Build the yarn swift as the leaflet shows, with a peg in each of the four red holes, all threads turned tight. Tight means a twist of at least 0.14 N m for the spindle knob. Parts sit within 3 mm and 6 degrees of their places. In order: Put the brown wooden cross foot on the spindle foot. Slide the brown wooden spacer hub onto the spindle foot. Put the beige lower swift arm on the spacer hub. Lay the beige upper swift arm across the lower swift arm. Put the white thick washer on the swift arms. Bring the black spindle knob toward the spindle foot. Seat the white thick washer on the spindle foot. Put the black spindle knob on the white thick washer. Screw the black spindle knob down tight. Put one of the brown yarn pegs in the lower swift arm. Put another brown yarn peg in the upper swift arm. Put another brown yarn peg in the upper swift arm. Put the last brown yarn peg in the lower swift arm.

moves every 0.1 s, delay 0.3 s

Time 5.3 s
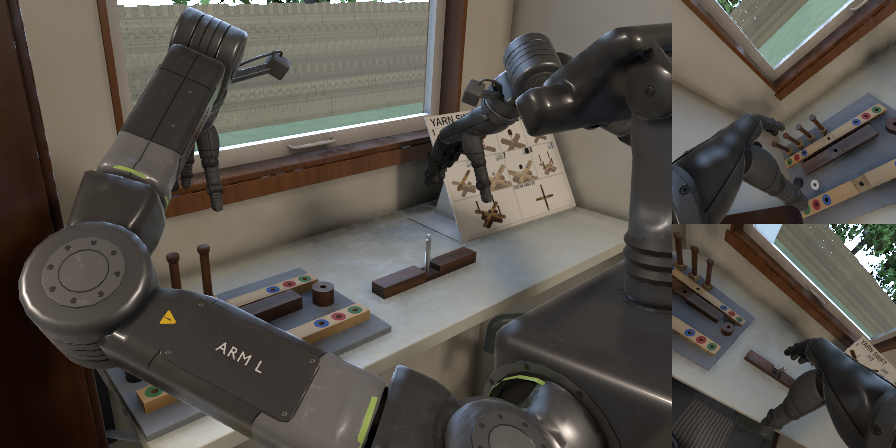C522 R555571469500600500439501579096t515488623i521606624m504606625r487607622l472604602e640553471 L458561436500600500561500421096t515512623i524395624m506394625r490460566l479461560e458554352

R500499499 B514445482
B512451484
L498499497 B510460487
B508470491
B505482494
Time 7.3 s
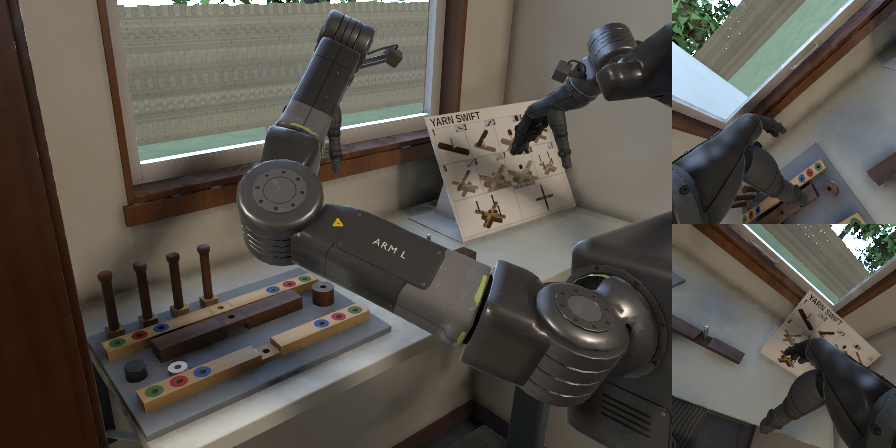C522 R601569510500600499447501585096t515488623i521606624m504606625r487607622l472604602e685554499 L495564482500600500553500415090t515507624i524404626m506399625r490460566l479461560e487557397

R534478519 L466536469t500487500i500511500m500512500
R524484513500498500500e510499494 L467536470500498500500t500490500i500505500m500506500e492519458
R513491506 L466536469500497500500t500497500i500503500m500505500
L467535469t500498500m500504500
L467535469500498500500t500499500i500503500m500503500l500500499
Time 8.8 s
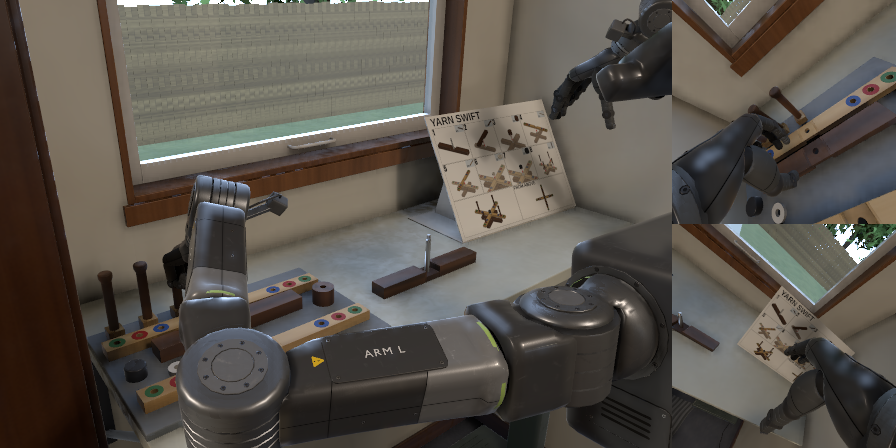C522 R623555522500600500441500581096t515488623i521606624m504606625r487607622l472604602e697556494 L451611443500600500561500421042t515482624i524425625m506425625r490460566l478461559e481581349

hold
R502498499
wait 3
L501507500500499500500
L502515499
L502521499
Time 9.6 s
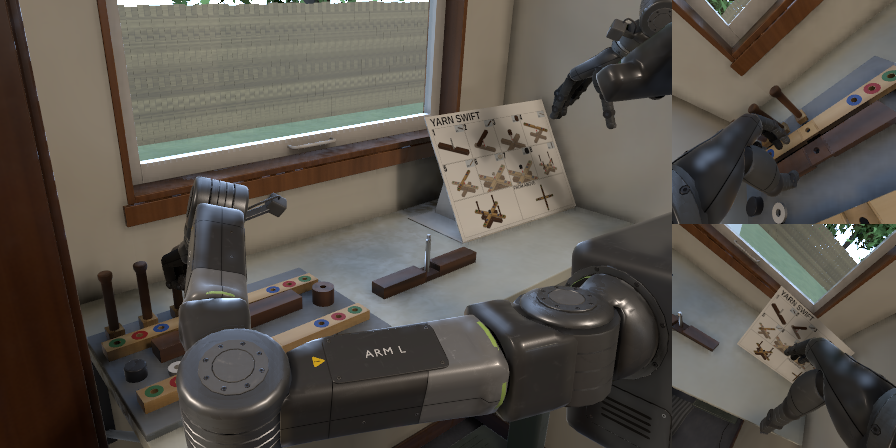C522 R623555522500600500441500581096t515488623i521606624m504606625r487607622l472604602e697556494 L451611443500600500561500421042t515482624i523424625m506425625r490460566l478461559e481581349

L501521499500500501500
L501518499
L501513500
L501506500500500500500
Lm501498500
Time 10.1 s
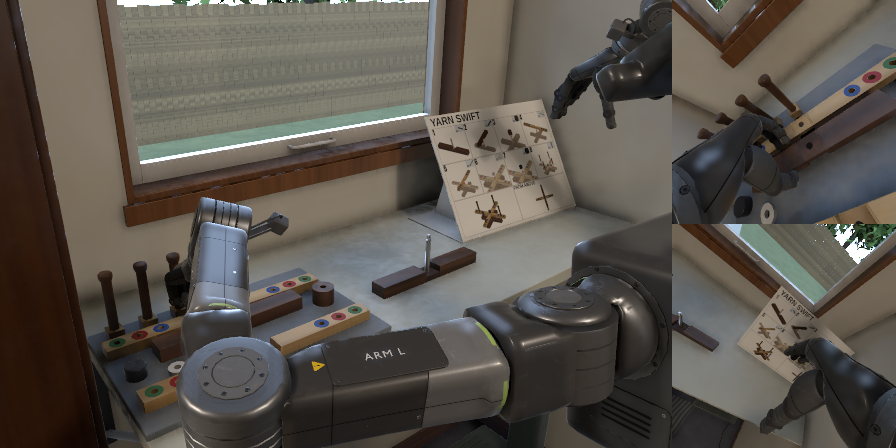C522 R623555522500600500441500581096t515488623i521606624m504606625r487607622l472604602e697556494 L452619443500600500562500422042t515482624i523424625m506425625r490460566l478461559e481582347

L500503500m501497501
L500503500t500497501i501501501m501501501
Lt500495501i500503501m500503501
Lt500495500i500504500m500499500
Lt500494500i500506500
Lt500498500i500506500
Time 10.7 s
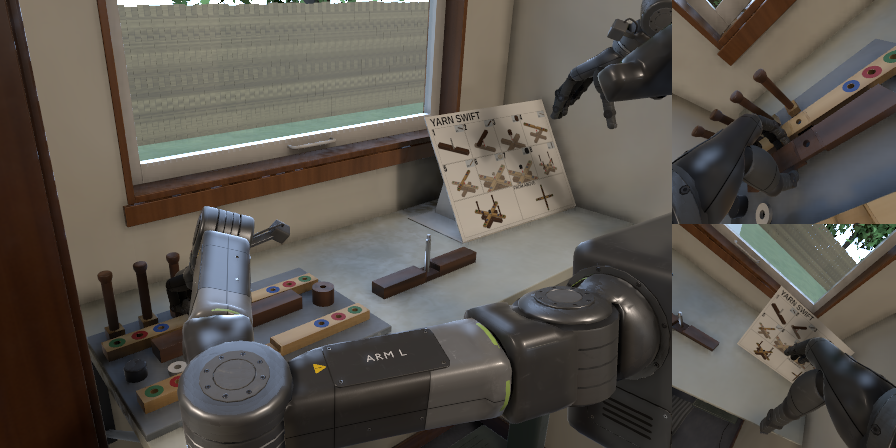C522 R623555522500600500441500581096t515488623i521606624m504606625r487607622l472604602e697556494 L452621443499600501562501422040t515481624i524427625m506427625r490460566l478461559e482583347

Lt500493498i500503499m500501500
Lt502480494i499509497m500508498r500500498l501499498
Lt503467488i498515495m499514496r500500497
Lt504465487i498518495m499515496l501499497
Lm499515495r500500497
Lr500500497l501500498
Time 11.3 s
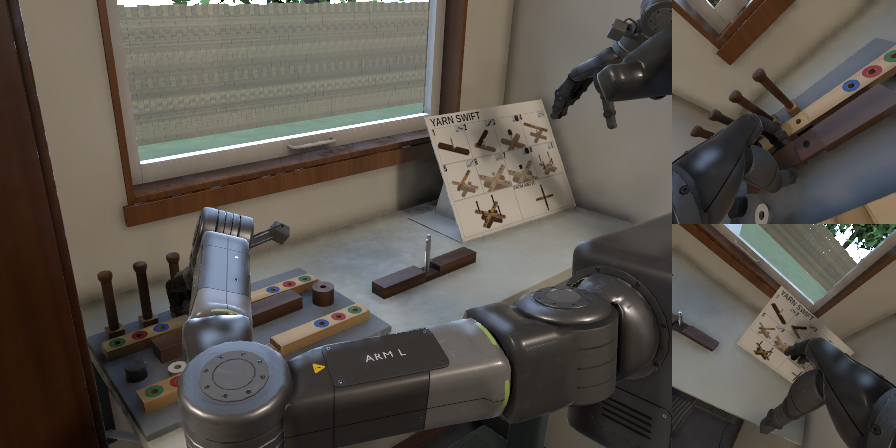C522 R623555522500600500441500581096t515488623i521606624m504606625r487607622l472604602e697556494 L452622443499600500562501422032t515477624i524430625m506430624r490460565l478461559e482583347

Ll500500498
Lr500500497l500500498
hold
L500494500r500499497l500499498
L500481500
L505468503500502500500e498491507
L513462508500506500500i497518494r500499498l500499498
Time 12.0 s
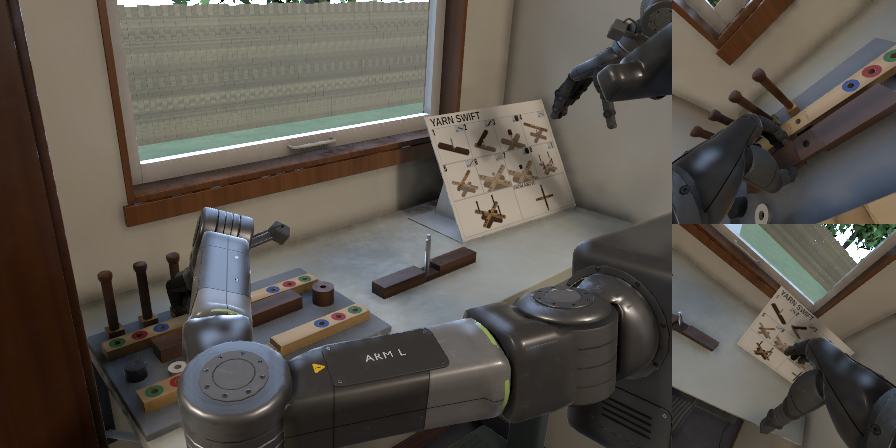C522 R623555522500600500441500581096t515488623i521606624m504606625r487607622l472604602e697556494 L452622443499600500562501422030t515475624i524431625m506430624r490460560l479460554e482583347

L524467516500511500500
L533479524500516499500
L540489529500519499500r500499499
L542493530500521499500
L543493531500521499500
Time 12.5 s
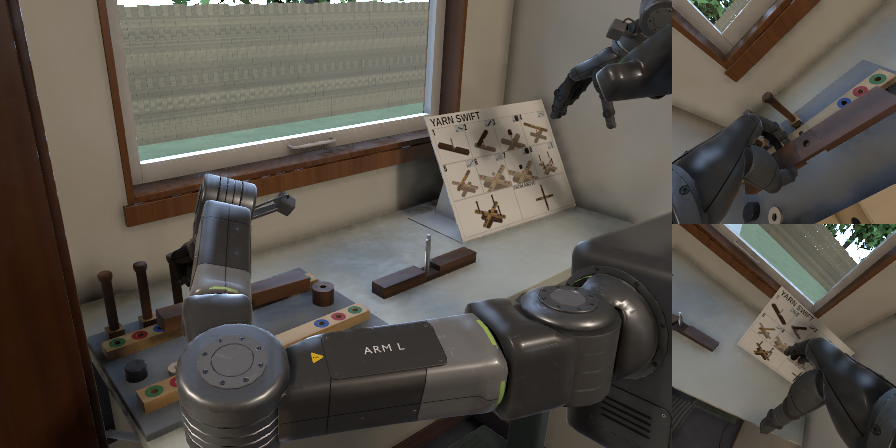C522 R623555522500600500441500581096t515488623i521606624m504606625r487607622l472604602e697556494 L456609446500600500556500417030t515475624i523430625m506430624r490458557l478459551e481580350

L543492531500521499500
L542493530500521499500e498496530
L542493530500521499500
L542493530501521499500
L543493530501521499500
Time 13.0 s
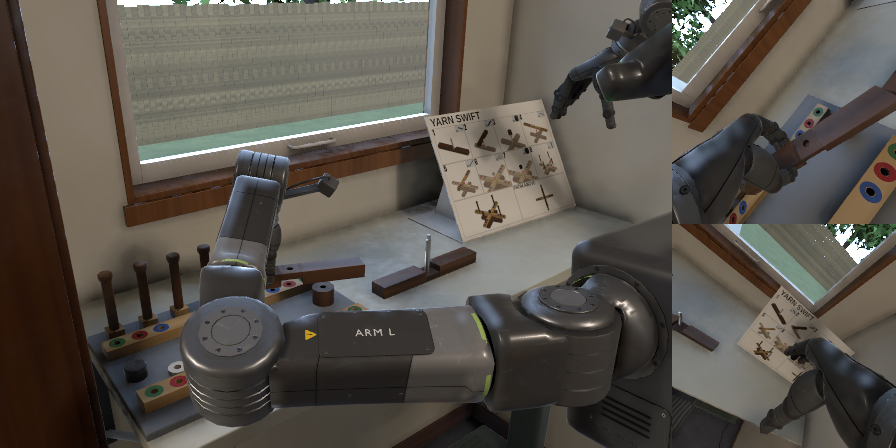C522 R623555522500600500441500581096t515488623i521606624m504606625r487607622l472604602e697556494 L476606461501600499525499403030t515475624i523430625m506430624r490457556l478458551e479580363

L543493531501521499500
L542493530500521499500
L542493530500521499500e508496540
L542493530500521499500
L542492531501521500500
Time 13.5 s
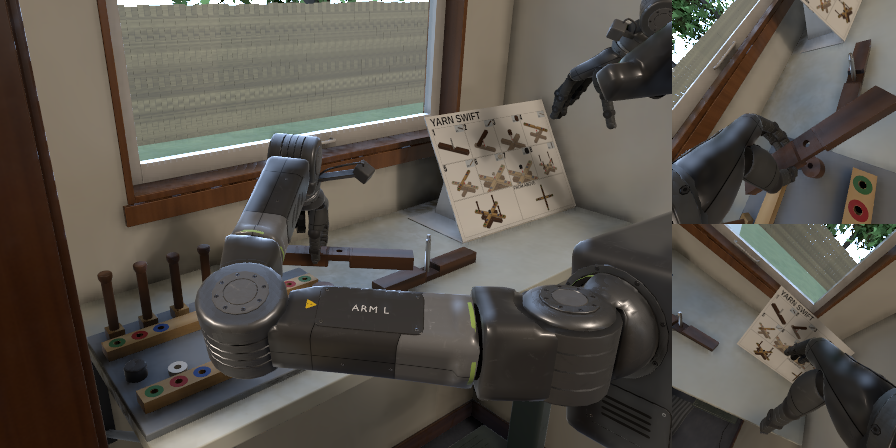C522 R623555522500600500441500581096t515488623i521606624m504606625r487607622l472604602e697556494 L496603476501600499490499401030t515475624i523430625m506430624r490457556l478458551e479579380

L543492530501521500500
L542493530500521499500t503466487m500515495
L542493530500520499500
L542493530500520499500e527494544
L542492529501521499500
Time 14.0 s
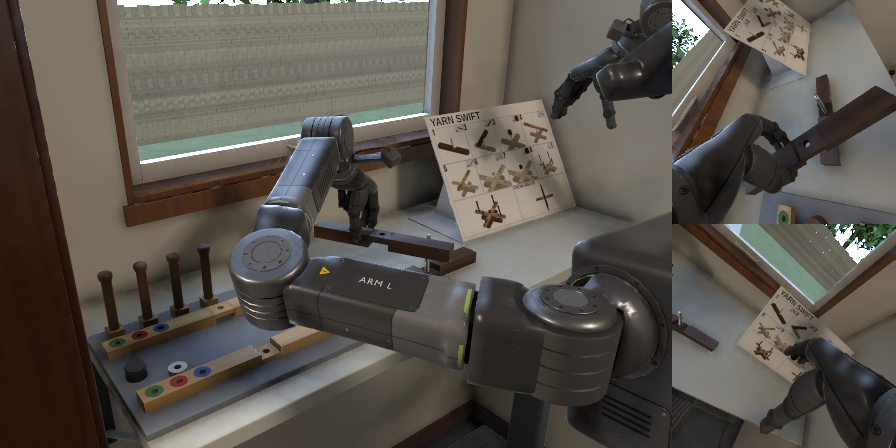C522 R623555523500600500441500581096t515488623i521606624m504606625r487607622l472604602e697556494 L515600490501600498458499409030t515475624i523430625m506430624r490457556l478458551e485578401

L538493527501519499500
L531494521500516499500
L519496513500510500500
L508497505
hold
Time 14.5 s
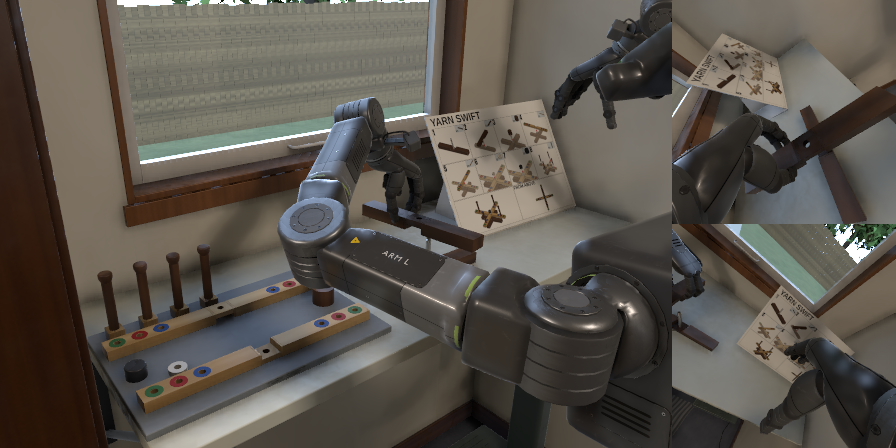C522 R623555523500600500441500581096t515488623i521606624m504606625r487607622l472604602e697556494 L537597507502600498427500431030t515475624i523430625m506430624r490457556l478458551e499576423

hold
L500499498
L500500499
L500506499500501499500
L500512498500503499500
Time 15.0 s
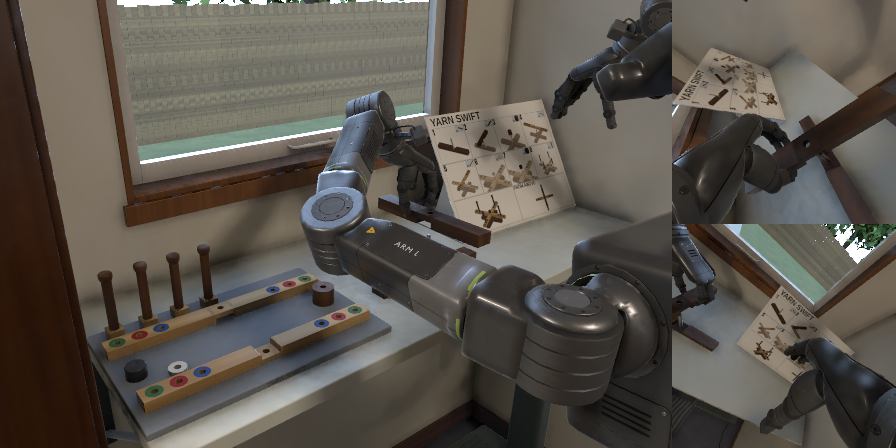C522 R623555523500600500441500581096t515488623i521606624m504606625r487607622l472604602e697556494 L542596511502600497421500438030t515475624i523430625m506430624r490457556l478458551e504575429

L500514498
L501510499
L500505499
L498502498
L498500497
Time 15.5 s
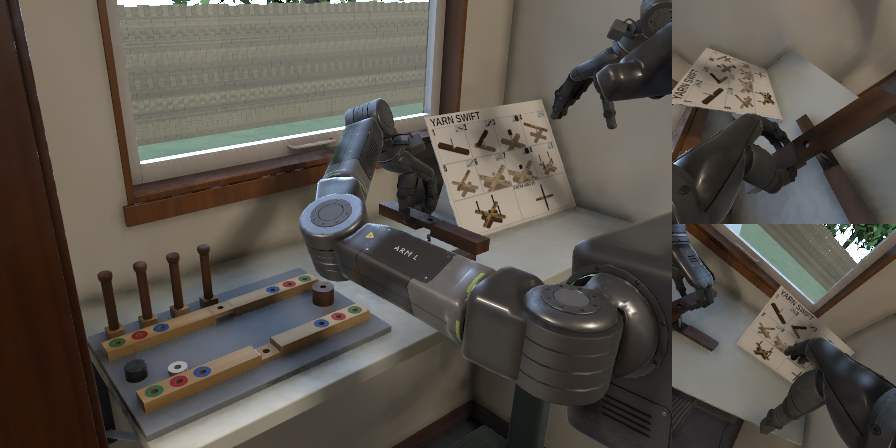C522 R623555523500600500441500581096t515488623i521606624m504606625r487607622l472604602e697556494 L542601511503600497420500440030t515475624i523430625m506430624r490457556l478458551e504577429

L500502497
L501510498
L500521499e498510498
L499532499e497515497
L499536499e498518497
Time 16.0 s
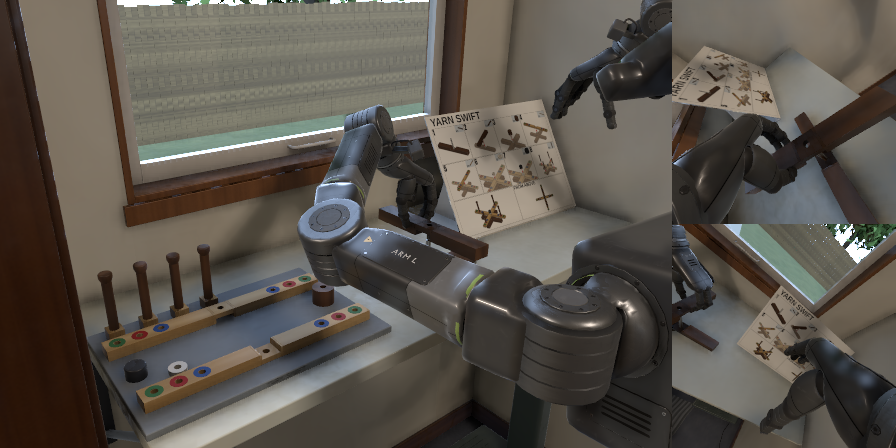C522 R623555523500600500441500581096t515488623i521606624m504606625r487607622l472604602e697556494 L542603510503600497420500440030t515475624i523430625m506430624r490457556l478458551e503579428

L500536499e499520497
L500530499e499517498
L500523499e500513499
L500515499
L500507499
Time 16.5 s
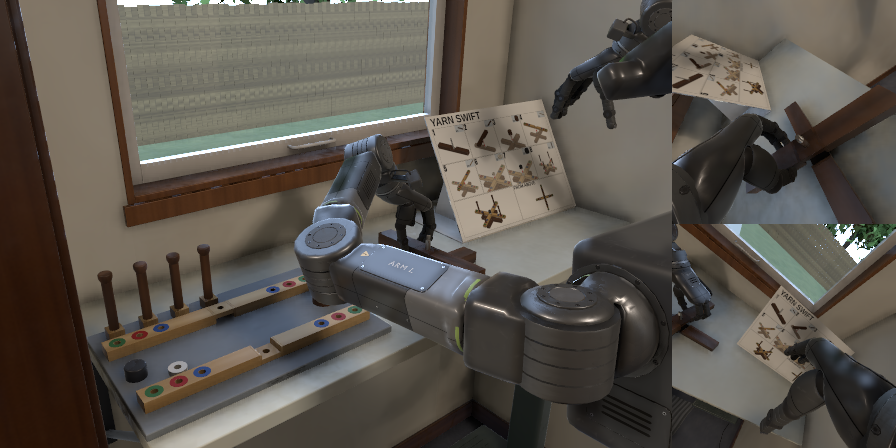C522 R623555523500600500441500581096t515488623i521606624m504606625r487607622l472604602e697556494 L542617510503600497420500440030t514475624i523431625m506430624r490457556l478458551e502586427

hold
hold
hold
Lt501482496i499509498m500508498
Lt499500500i500500501m500501500
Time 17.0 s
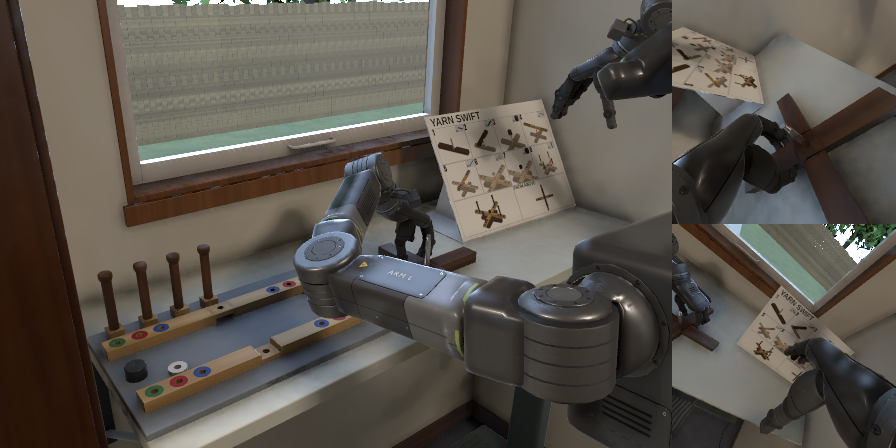C522 R623555522500600500441500581096t515488623i521606624m504606625r487607622l472604602e697556494 L542625510503600498420501440030t514475624i523431625m506431624r490457556l478458551e502590426

Lt500501500i500499500m500499500
Lt500501500i500498500m500498500
Lt500501500i500498500m500498500
Lt500502500i500497500m500497500
Lt501509500i500492500m500492501r500500503l500501503
Lt501507500i500494500r500501503
Lt501505500m500496501r500502507l501502506
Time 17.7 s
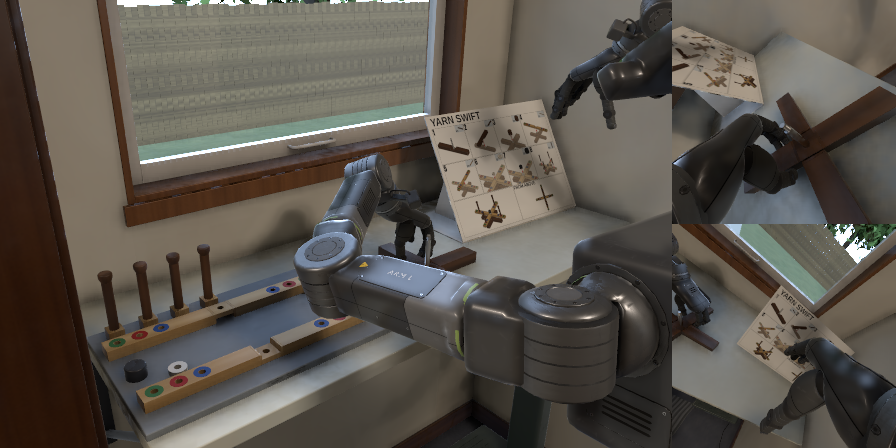C522 R623555523500600500441500581096t515488623i521606624m504606625r487607622l472604602e697556494 L542625511503600497420500440036t514479625i523428626m506428624r490457556l478458551e502590426

Lr500501504
L499492498t500499500i501500500r500501503l500500503
L499481498r500500502l500500502
L498474497500497500500t500501500i500499500m500499500l500500502
L495478494500493500500t500501500r500500502l501501502
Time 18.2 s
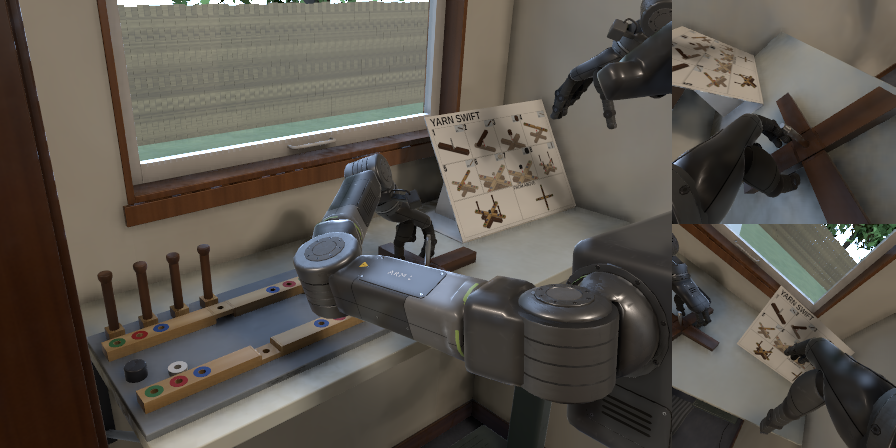C522 R623555523500600500441500581096t515488623i521606624m504606625r487607622l472604602e697556494 L542625511503600497420500440049t515486625i523422626m506421625r490459562l479461557e502590426

L490485490500487500500i500499500r500500502
L486492487500483500500
L484496486500481500500r500500502
L483497485500480500500e482494477
L484497485500479500500
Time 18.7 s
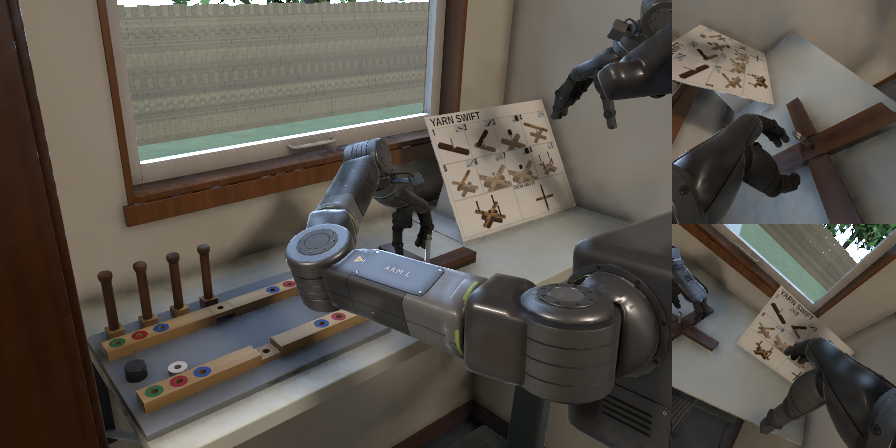C522 R623555523500600500441500581096t515488623i521606624m504606625r487607622l472604602e697556494 L540616508503600497428500431050t515486625i524421626m506421626r490459565l479461559e499586423

L484497485500479501500
L484497486500480501500
L484497486500480500500
L484497486500480500500
L484497485500480500500
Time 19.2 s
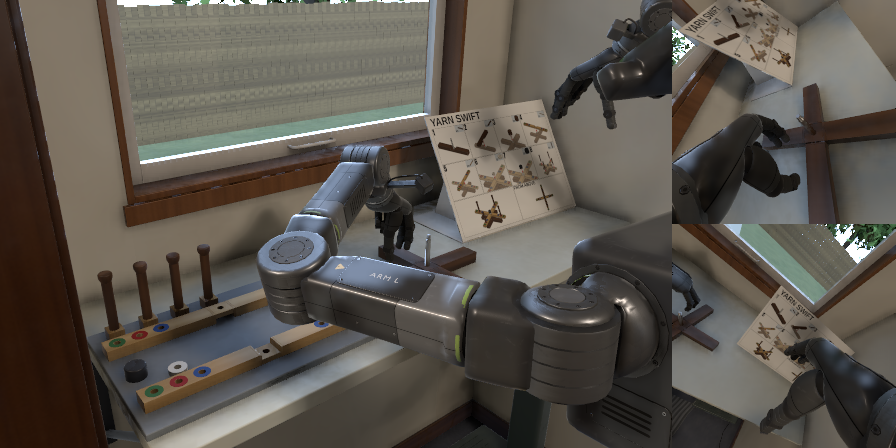C522 R623555523500600500441500581096t515488623i521606624m504606625r487607622l472604602e697556494 L532615502503600498455500411050t515486625i524421626m506421626r490460566l479461559e490584412

L484497485499480501500
L484497485499479501500e493492485
L484497486500479501500e494491486
L484497486500480500500
L484496485500480500500
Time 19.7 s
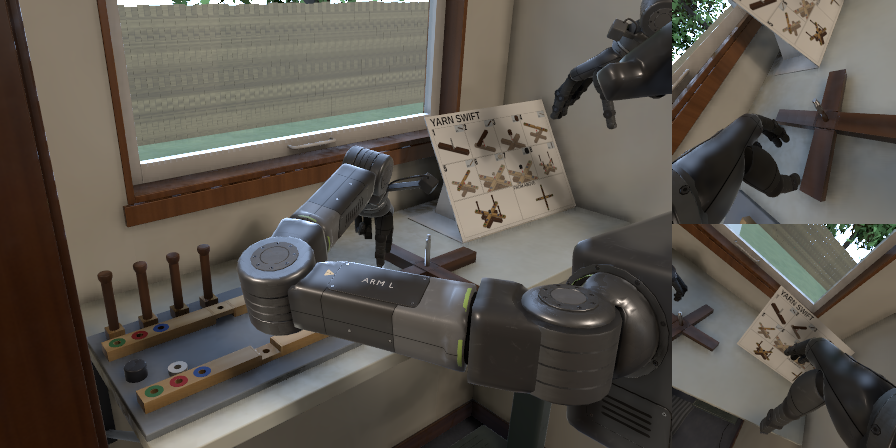C522 R623555523500600500441500581096t515488623i521606624m504606625r487607622l472604602e697556494 L524614495503600499488499401050t515486625i524421626m506421626r490460566l479461559e486582403

L484497485500480501500
L484497485500480501500
L484497486499480501500
L484497486499480501500
L484497486500480501500
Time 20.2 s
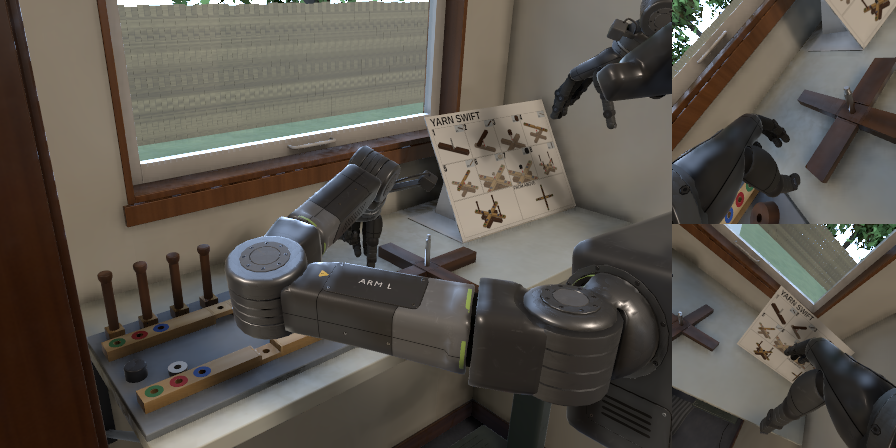C522 R623555523500600500441500581096t515488623i521606624m504606625r487607622l472604602e697556494 L517613489502600500519500402050t515486625i524421626m506421626r490460566l479461559e483579396

L484497485500479500500
L484497485500479500500
L484497486499480501500e499494497
L484497486499480501500e500493498
L485497486500480501500
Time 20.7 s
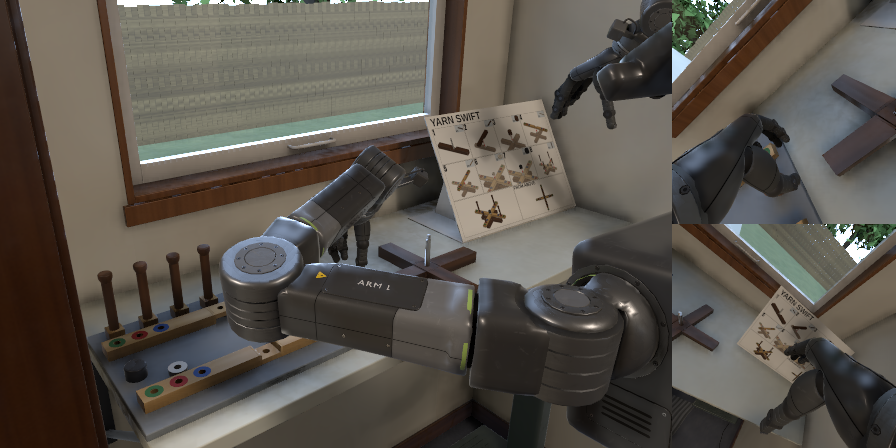C522 R623555523500600500441500581096t515488623i521606624m504606625r487607622l472604602e697556494 L509612483501600500551500414050t515486625i524421626m506421626r490460566l479461559e482578393

L485497485500480501500
L485498486499481501500
L485497487499481500500
L488498490500485500500
L494498494
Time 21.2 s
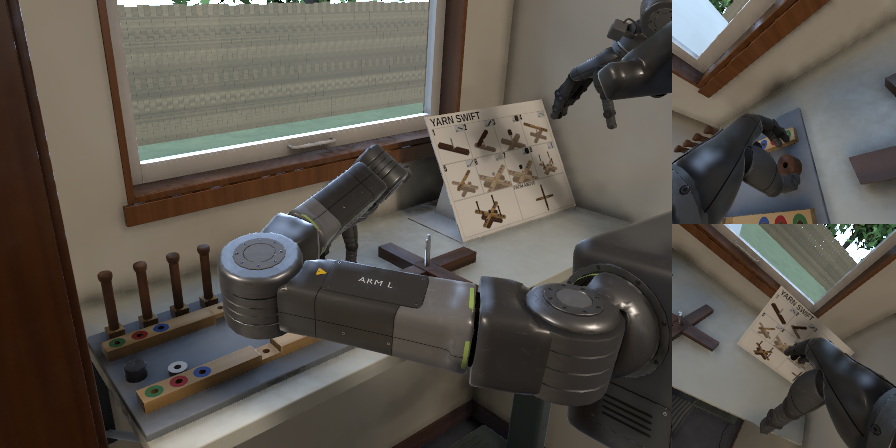C522 R623555522500600500441500581096t515488623i521606624m504606625r487607622l472604602e697556494 L500611476500600500579500439050t515486625i524421626m506421626r490460566l479461559e482576391

hold
hold
hold
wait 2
L500498498
hold
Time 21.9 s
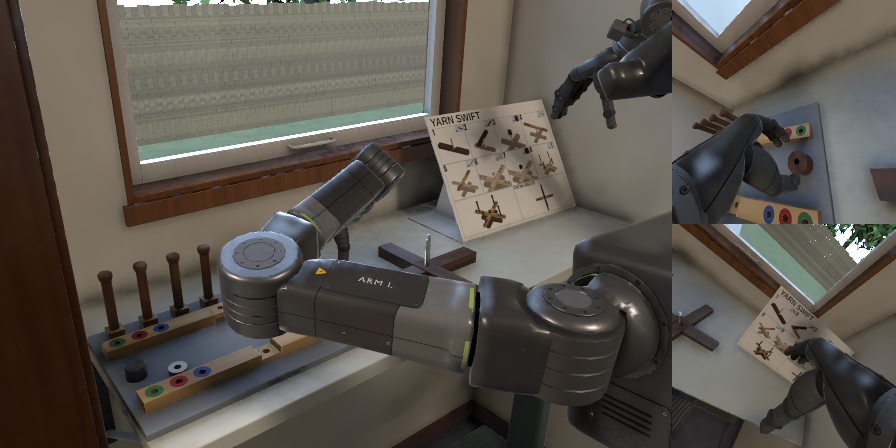C522 R623555523500600500441500581096t515488623i521606624m504606625r487607622l472604602e697556494 L497611473500600500588500453050t515486625i524421626m506421626r490460566l479461559e482575391

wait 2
L500507498
L499515497
L499522497
L500522498
L501519499e500506500
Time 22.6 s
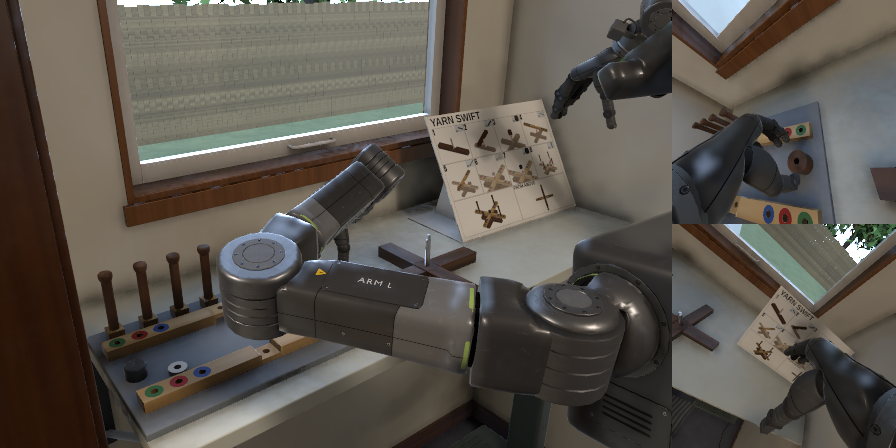C522 R623555523500600500441500581096t515488623i521606624m504606625r487607622l472604602e697556494 L497612472500600500588500453050t515486625i524421626m506421626r490460566l479461559e482576391

L500514499
L500507499
hold
hold
Lt500497500i500503500m500503500
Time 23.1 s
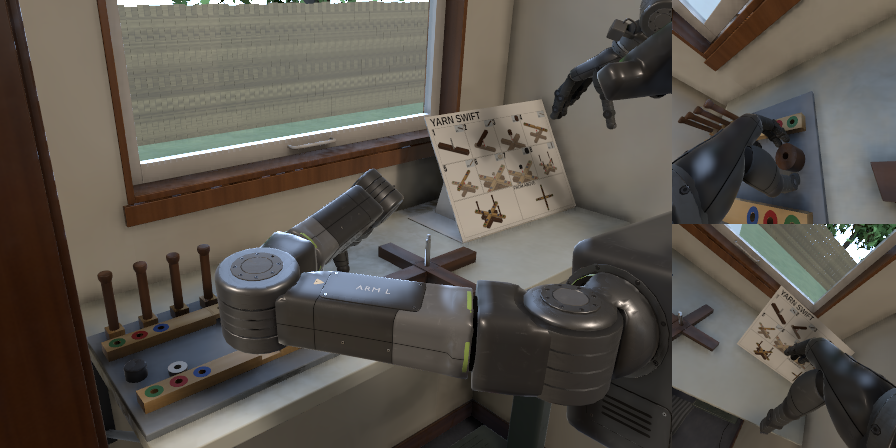C522 R623555523500600500441500581096t515488623i521606624m504606625r487607622l472604602e697556494 L496621472500600500588500453050t515486625i524421626m506421626r490460566l479461559e481580390

Lt500495500i500505500m500505500
Lt500495500i500506500m500505500
Lt500495500i500506500m500505500
Lt500495500i500506500m500505500
Li500506500m500505500
Lt500500499i500502500m500505500
